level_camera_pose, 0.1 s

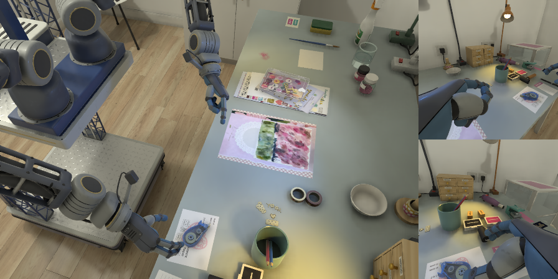R -96 691 264, 58 75 33, 50 0 -87, 64, tips 13 1 105, 20 77 106, 5 78 105, -9 34 55. L -9 642 591, -40 64 -65, -85 0 52, 0, tips 28 -66 79, 24 -92 102, 5 -34 54, -8 -32 49. Camera 817, -1 79 61, 100 1 0
R476673316558575533550500413064t500500500i500500500m500500500r500500500 L498660398460564435415500552000t500500500i500500500m500500500r500500500

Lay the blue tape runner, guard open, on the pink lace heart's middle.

R474669315558574533550500413064 Lt500499500m500500501r500500501
